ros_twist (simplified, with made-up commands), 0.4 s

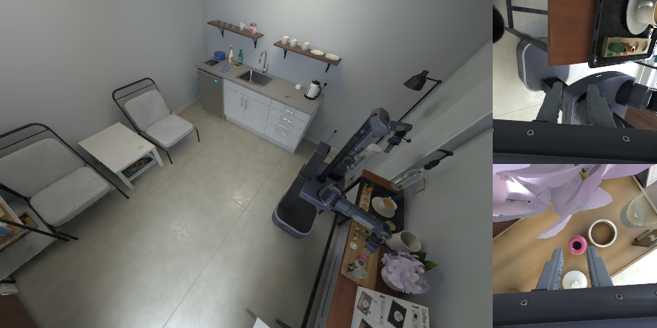R 362 -478 1110, 32 -18 -93, -50 -87 -1, 29. L 321 416 1216, 0 -57 -82, 0 -82 57, 31. Base. Camera -259 -1094 2167, -27 55 -79, 83 54 9

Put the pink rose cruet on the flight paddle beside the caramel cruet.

right_twist: {linear: {x: -0.002, y: -0.004, z: -0.001}, angular: {x: 0.00, y: 0.00, z: 0.00}}
right_gripper: {position: 0.029}
left_twist: {linear: {x: 0.000, y: 0.000, z: 0.000}, angular: {x: 0.00, y: 0.00, z: 0.00}}
left_gripper: {position: 0.031}
cmd_vel: {linear: {x: 0.000, y: 0.000}, angular: {z: 0.000}}
